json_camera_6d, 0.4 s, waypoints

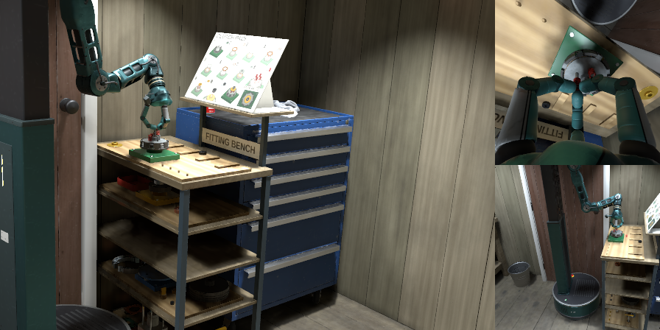R -331 -130 2264, -6 97 24, -66 -22 72, 8, tips 0 -12 136, 11 6 137, -11 6 137. Base. Camera 1395, 6 -97 -24
{"arm": {"position": [-0.331, -0.130, 2.264], "rotation": [-0.749, 0.113, -0.653, -0.660, -0.220, 0.719], "gripper": 0.008, "thumb": [0.000, -0.012, 0.136], "index": [0.011, 0.006, 0.137], "middle": [-0.011, 0.006, 0.137]}, "base": [0.000, 0.000, 0.000]}

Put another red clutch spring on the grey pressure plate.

{"arm": {"position": [-0.333, -0.108, 2.270], "rotation": [-0.748, 0.113, -0.654, -0.661, -0.219, 0.718], "gripper": 0.000, "thumb": [0.000, -0.007, 0.133], "index": [0.004, 0.001, 0.130], "middle": [-0.004, 0.000, 0.131]}, "base": [0.000, 0.000, 0.000]}
